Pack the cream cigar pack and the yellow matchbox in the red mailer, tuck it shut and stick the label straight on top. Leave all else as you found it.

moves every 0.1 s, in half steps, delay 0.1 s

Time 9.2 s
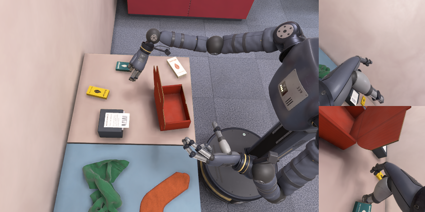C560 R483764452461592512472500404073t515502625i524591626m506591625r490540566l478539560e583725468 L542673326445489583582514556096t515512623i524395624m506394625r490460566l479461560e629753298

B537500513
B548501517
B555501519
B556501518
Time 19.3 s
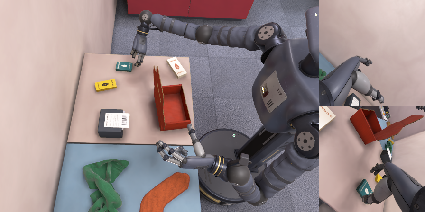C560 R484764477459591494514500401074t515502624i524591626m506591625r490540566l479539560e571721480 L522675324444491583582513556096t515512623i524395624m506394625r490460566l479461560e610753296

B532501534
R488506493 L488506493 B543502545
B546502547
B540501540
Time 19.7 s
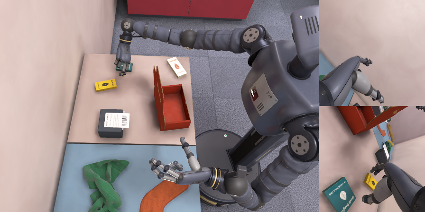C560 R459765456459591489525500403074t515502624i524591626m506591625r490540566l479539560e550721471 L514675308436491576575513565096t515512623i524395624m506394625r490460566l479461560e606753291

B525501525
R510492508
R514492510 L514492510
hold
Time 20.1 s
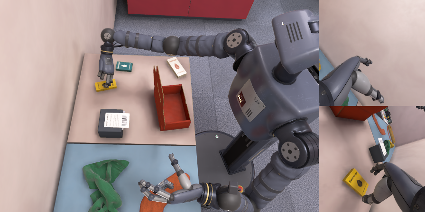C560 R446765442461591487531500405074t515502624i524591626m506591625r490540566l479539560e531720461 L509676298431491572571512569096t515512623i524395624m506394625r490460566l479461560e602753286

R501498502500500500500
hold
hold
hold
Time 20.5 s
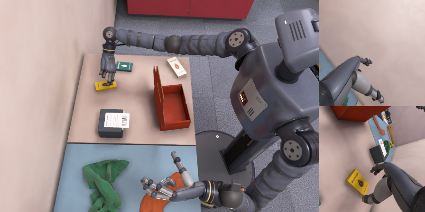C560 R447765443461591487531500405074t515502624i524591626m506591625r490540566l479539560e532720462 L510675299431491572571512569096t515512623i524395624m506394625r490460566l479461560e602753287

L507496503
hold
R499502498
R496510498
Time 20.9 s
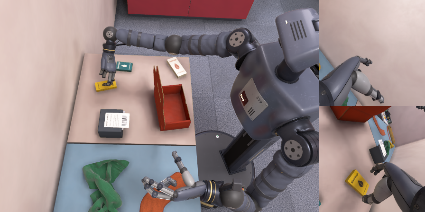C560 R447764443460591487531500405074t515502624i524591626m506591625r490540566l479539560e531720461 L511675299431491572571513569096t515512623i524395624m506394625r490460566l479461560e602753287

R492530496500504500500
R488546493502506499500
R490548492
R493542493500502500500t500505500i500496500m500495500
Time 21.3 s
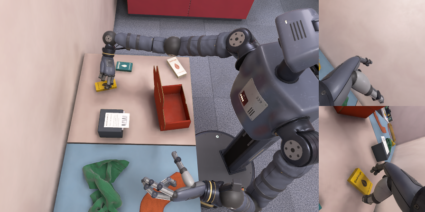C560 R445771442461591489528500404074t515502624i524591626m506591625r490540566l479539560e530720459 L511675299431491572571513569096t515512623i524395624m506394625r490460566l479461560e602753287

R496538498
R500528500i500496500m500495500
R501514502500500500500t500504500i500496500m500495500
Rt500504500i500496500m500495500
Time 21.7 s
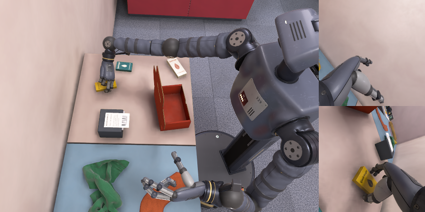C560 R444779442461591489528500404065t515507624i524587626m506586625r490540566l479539560e528720455 L510675299431491572571513569096t515512623i524395624m506394625r490460566l479461560e602753287

Rt500504500i500496500m500495500
Rt500504500i500495500m500495500
Rt500504500i500495500m500495500
Rt500504500i500495500m500495500
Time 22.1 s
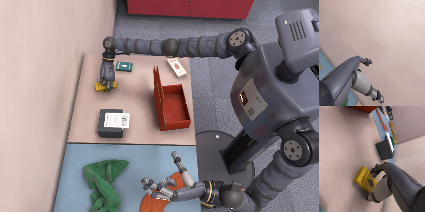C560 R444779442461591489528500404054t515511624i524582626m506579625r490540566l479539560e528720455 L510675299431491572571513569096t515512623i524395624m506394625r490460566l479461560e602753287

Rt500504500i500495500m500495500
Rt500499500i500495500m501500500
Ri500495500
Rt500505500i500498500m500498500
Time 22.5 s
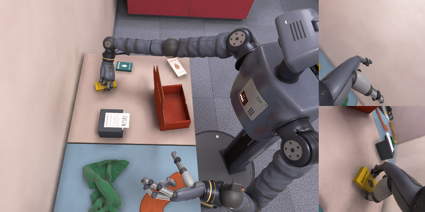C560 R444779442461591489528500404050t515512625i524577626m506577625r490540566l479539560e528720455 L510675299431491572571513569096t515512623i524395624m506394625r490460566l479461560e602753287

Rt501513499i500497499m500494499r500500498l500500498
Rt501520498i499494499m499492498r500500497
Rt501517498l501500497
Rt501517498i499491499m500491498r500500497l501501497
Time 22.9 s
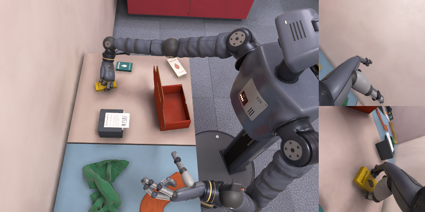C560 R444779442461591489528500404047t515514625i524577625m506576625r490540564l479539558e528720455 L510675299431491572571513569096t515512623i524395624m506394625r490460566l479461560e602753287

Rr500500497
Rl500500498
R500492500t501517497r500500497l500500498
R500474500
R500458500r500501497l500501498
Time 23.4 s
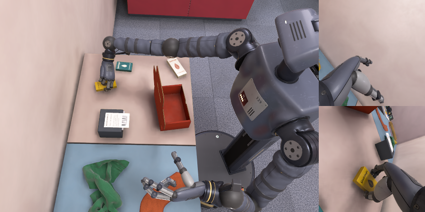C560 R444777442461591489528500404047t515514625i524576626m507576625r490540560l479539554e528720456 L510675299431491572571513569096t515512623i524395624m506394625r490460566l479461560e602753287

R500450500
R500448500
R500456500r500501498l500501498
R500468500
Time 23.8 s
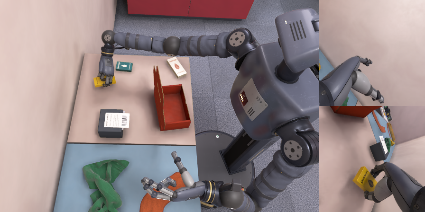C560 R444767442461591489528500404047t515514624i524576626m507576625r490541558l479540552e529720458 L510675299431491572571513569096t515512623i524395624m506394625r490460566l479461560e602753287

hold
Rr499502499l500501500
R502500499
hold
hold
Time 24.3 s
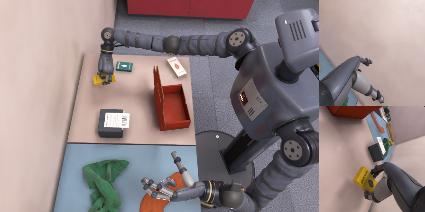C560 R444764442461591489528500404047t515514624i524576626m507576625r490543556l478542551e530719459 L510675299431491572571513569096t515512623i524395624m506394625r490460566l479461560e602753287

B498500498
B489500493
B476500484
B462501478
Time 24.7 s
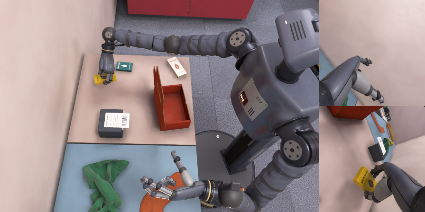C560 R446765445461592490526500404047t515514624i524576626m507576625r490543556l478542551e533719461 L510675300432491573572512568096t515512623i524395624m506394625r490460566l479461560e602753287

R509492506 B451501474
L509494503 B443501469
B440501465
B440501462
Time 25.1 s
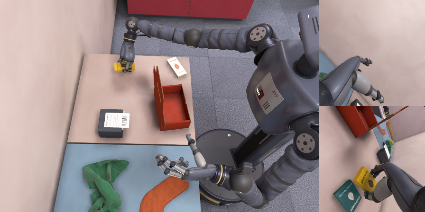C560 R474764466460591493517500401047t515514624i524576626m507576625r490543556l478542551e560719474 L524675317439491579578513561096t515512623i524395624m506394625r490460566l479461560e613753294

R500500500 B444501464
B451500468
B462500475
B475500483
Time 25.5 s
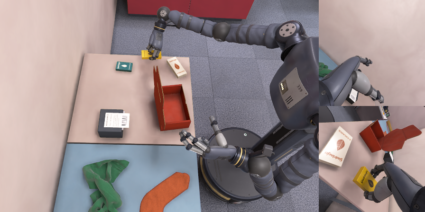C560 R509764487459591497506500400047t515514624i524576626m507576625r490543556l478542551e595719485 L542674333448491585584513552096t515512623i524395624m506394625r490460566l479461560e628753301

R492504496 L492506496 B489499492
hold
hold
hold
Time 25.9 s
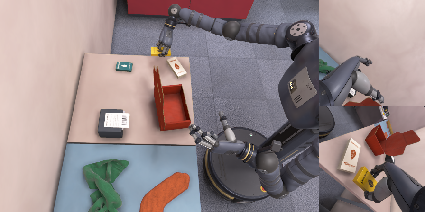C560 R518764491459591498504500400047t515514624i524576626m507576625r490543556l478542551e605719487 L548675336451491586585513550096t515512623i524395624m506394625r490460566l479461560e633753303

hold
hold
hold
hold
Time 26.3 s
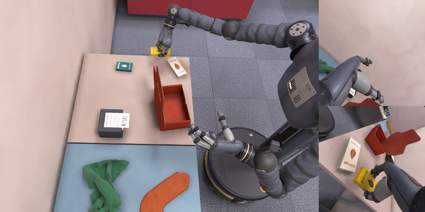C560 R518764492459591499503500400047t515514624i524576626m507576625r490543556l478542551e605719488 L547675337451491587586513550096t515512623i524395624m506394625r490460566l479461560e632753303

L499500498
hold
R502498499 B500500500
R504496481500510500500
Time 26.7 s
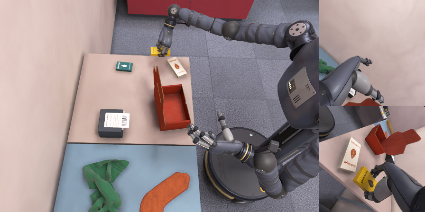C560 R518764492459591499503500400047t515514624i524576626m507576625r490543556l478542551e605719488 L547675337451491587586513550096t515512623i524395624m506394625r490460566l479461560e632753303

R510492457500520500500
R516488438500530500500
R520484426500536500500
R521482421498538501500
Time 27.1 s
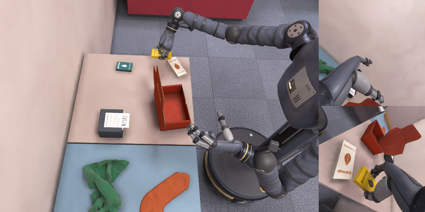C560 R520763484460591505490501401047t515514624i524576626m507576625r490543556l478542551e613727488 L547675337451491587586513550096t515512623i524395624m506394625r490460566l479461560e632753303

R517480418498538501500
R516478419498538501500
R516478419498538501500
R516478419499538498500
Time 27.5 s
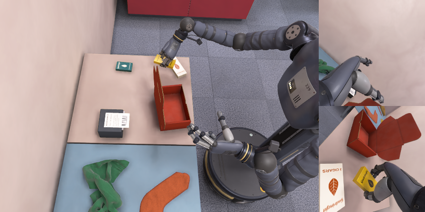C560 R524759467462591516462500407047t515514624i524576626m507576625r490543556l478542551e622737485 L547675337451491587586513550096t515512623i524395624m506394625r490460566l479461560e632753303

R514480418499538498500e501530456
R513482419498538501500e495532446 L500500500
R513486419498538501500
R513488419500540500500
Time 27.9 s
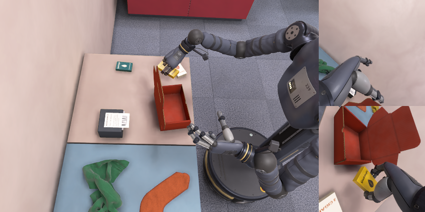C560 R527754450468591525438499422047t515514624i524576626m507576625r490543556l478542551e623744476 L547675337451491587586513550096t515512623i524395624m506394625r490460566l479461560e632753303

R514490418500540500500
R514492418500538500500
R514494418502538499500
R514494418502538499500e474502433
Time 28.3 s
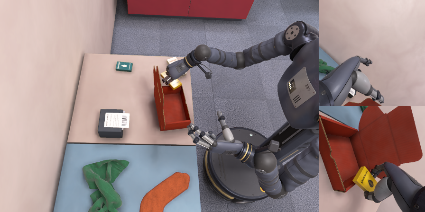C560 R530752433476591533418499443047t515514624i524576626m507576625r490543556l478542551e620749462 L547675337451491587586513550096t515512623i524395624m506394625r490460566l479461560e632753303

R514496418500538500500e467490452
R513500423500538500500e461482464
R512502429500536500500e459480465
R510506443500528500500e471486461
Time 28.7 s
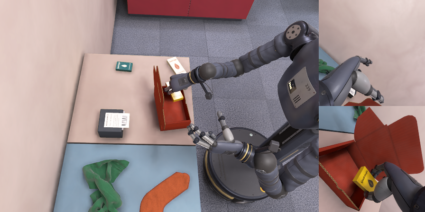C560 R533752416487591539405500468047t515514624i524576626m507576625r490543556l478542551e614748450 L547675337451491587586513550096t515512623i524395624m506394625r490460566l479461560e632753303

R508510458500520500500e489494462 L500500500
R506508477499512498500e498498475
hold
hold
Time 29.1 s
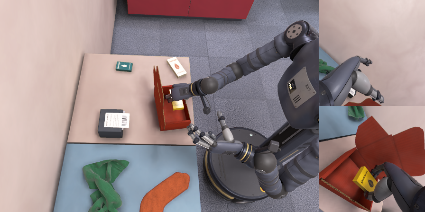C560 R535753406493591540401500484047t515514624i524576626m507576625r490543556l478542551e610746443 L547675337451491587586513550096t515512623i524395624m506394625r490460566l479461560e632753303

hold
R493526497500500500500
R487552495500502500500
R485568496
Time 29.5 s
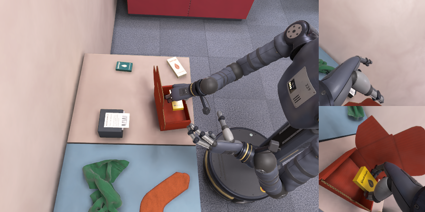C560 R535755406494591540401500485047t515514624i524576626m507576625r490543556l478542551e610746443 L547675337451491587586513550096t515512623i524395624m506394625r490460566l479461560e632753303

R486570497
R492566498e506504520
R496558501e501500526
R498546501e503502515
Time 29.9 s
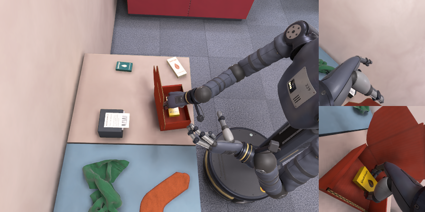C560 R532770405495591540401500486047t515514624i524576626m507576625r490543556l478542551e613748444 L547675337451491587586513550096t515512623i524395624m506394625r490460566l479461560e632753303

R500534500t501513498i499494499m499493498
R500516500t500504500i500498500m500498500
R500504500t500499500i500501500m500501500
Rt500498500i500502500m500502500
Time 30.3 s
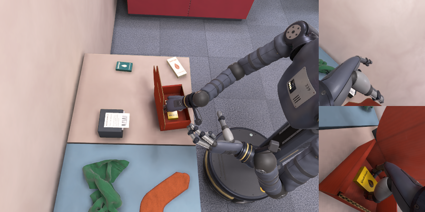C560 R532778405494591540401500486048t515513624i524576626m506576625r490543556l478542551e614748446 L547675337451491587586513550096t515512623i524395624m506394625r490460566l479461560e632753303

Rt500497500i500504500m500504500
Rt500496500i500504500m500504500
Rt500498500i500505500m500505500r500498504l501498503
Rt500501500i500503500r500499504l500499503
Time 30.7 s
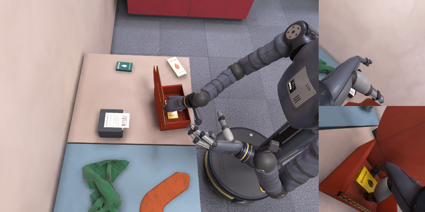C560 R532778405494591540401500485055t515510624i524580626m506580626r490543556l478542551e614748446 L547675337451491587586513550096t515512623i524395624m506394625r490460566l479461560e632753303

Rr500498507l500499504
Rr500500504l500499502
Rr500500504l501498504
Rr500500502
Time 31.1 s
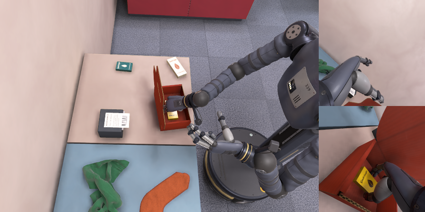C560 R532778405494591540401500485057t515511624i524583626m506583625r490541562l478540555e614748446 L547675337451491587586513550096t515512623i524395624m506394625r490460566l479461560e632753303

Rr500500502l501499503
R500496500r500500502
R503474501r500500501
R503446501r500499501l500500501
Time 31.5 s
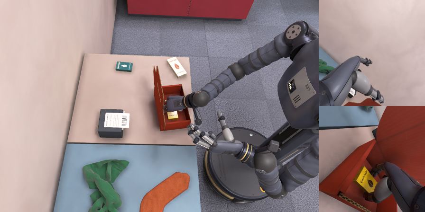C560 R532777405494591540401500486057t515511624i524583626m506583625r490541565l479539559e614748446 L547675337451491587586513550096t515512623i524395624m506394625r490460566l479461560e632753303

R506426501
R509420503
R518428517500498500500
R523442538503496501500t500496500i500504500m500504500
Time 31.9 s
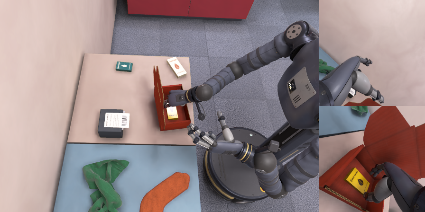C560 R533763406494592540401500485057t515511624i524583626m506583625r490540566l478539559e610746446 L547675337451491587586513550096t515512623i524395624m506394625r490460566l479461560e632753303

R520466569503492501500t500488500i500512500m500511500
R513486590502490499500t500489500i500511500e524498582
R509496603503488501500e531494592
R510498604503488501500
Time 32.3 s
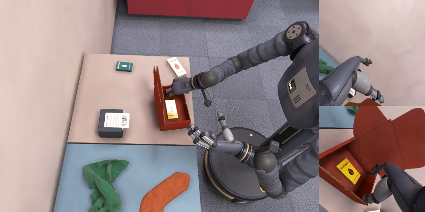C560 R537755419491591541402500480075t515502625i524593626m506592626r490540566l478539560e613746457 L547675337451491587586513550096t515512623i524395624m506394625r490460566l479461560e632753303

R511498601503488501500
R511496601503488501500
R509496603503486501500
R509498603503486501500
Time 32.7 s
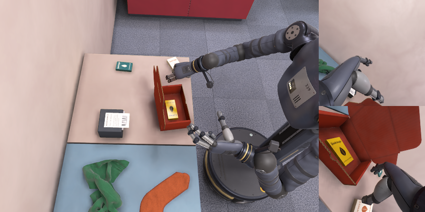C560 R539754441487590542404499471080t515499624i524594626m506594625r490540566l478539560e622743477 L547675337451491587586513550096t515512623i524395624m506394625r490460566l479461560e632753303

R509500603503488501500
R510504600503488501500
R508522591503488501500
R507540578503488501500
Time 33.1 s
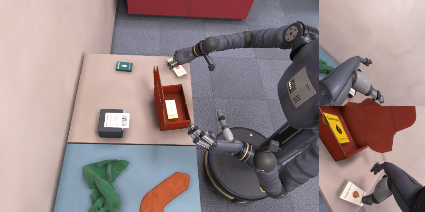C560 R541754463482589542408500461080t515499624i524594626m506594625r490540566l478539560e635736494 L547675337451491587586513550096t515512623i524395624m506394625r490460566l479461560e632753303

R506548552503492501500
R502542525501494502500
R502526506
hold
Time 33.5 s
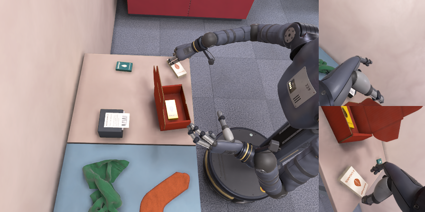C560 R542763475479588542411500455080t515499624i524594626m506594625r490540566l478539560e644732500 L547675337451491587586513550096t515512623i524395624m506394625r490460566l479461560e632753303

hold
hold
R501524502
R501548504
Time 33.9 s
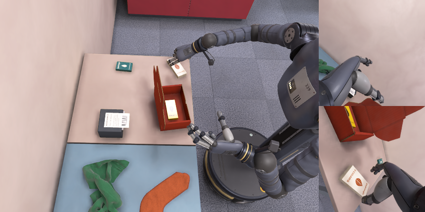C560 R542764475478588542411499455080t515499624i524594626m506594625r490540566l478539560e645732500 L547675337451491587586513550096t515512623i524395624m506394625r490460566l479461560e632753303

R503552505
R502542503500498500500t500504500i500497500m500496500
R501536502t500505500m500495500
R500530500t500505500i500496500m500495500
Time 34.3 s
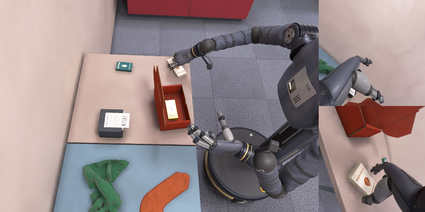C560 R543775476478588541411500454076t515501624i524593626m506592625r490540566l478539560e647735499 L547675337451491587586513550096t515512623i524395624m506394625r490460566l479461560e632753303

R500518500t500505500i500496500m500495500
Rt500505500m500495500
Rt500505500i500496500m500495500
Rt500504500i500496500m500495500
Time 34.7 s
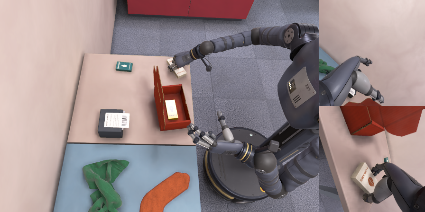C560 R543778476478588541411500454065t515507624i524589626m506586625r490540566l478539560e648736498 L547675337451491587586513550096t515512623i524395624m506394625r490460566l479461560e632753303

Rt500504500m500495500
Rt500504500i500496500m500495500
Rt500504500i500496500m500495500
R500500500t500499500i500496500m500500499
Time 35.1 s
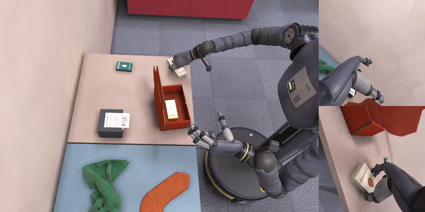C560 R543778476478588541411500454057t515510624i524584626m506581626r490540566l478539560e648736498 L547675337451491587586513550096t515512623i524395624m506394625r490460566l479461560e632753303

Ri500495500
Ri500495500
Rt500501500i500500499
Rt500508500i500499500m500497500r500500499l501501499
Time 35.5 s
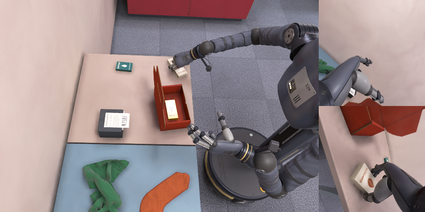C560 R543778476478588541411500454057t515509624i524580626m506581625r490540566l478539560e648736498 L547675337451491587586513550096t515512623i524395624m506394625r490460566l479461560e632753303

Rt501514499i500497499m500495499r500500497l501501498
Rt501516498i499493499m500493499l501501497
Rt501514499r500500497
Rt501514499i499491500m500491499r500500497l501500498
R500496500r500500497l500500498
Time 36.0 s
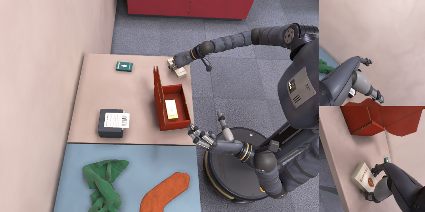C560 R543778476478588541411500454053t515513624i524580625m506580625r490540563l479540557e648736498 L547675337451491587586513550096t515512623i524395624m506394625r490460566l479461560e632753303

R500478500r500500497l500500498
R500458500t500515498m500493499r500500497l500500498
R500452500
R500458500r500501497l500501498
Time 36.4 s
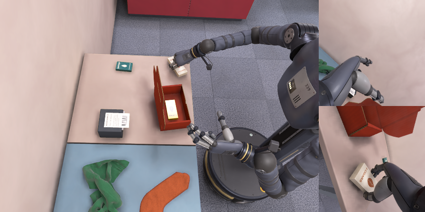C560 R543774476478588541411500454053t515512625i524579626m507579625r490540560l479540554e647735499 L547675337451491587586513550096t515512623i524395624m506394625r490460566l479461560e632753303

R500476500
R502492499
Rr500501499l500501499
hold
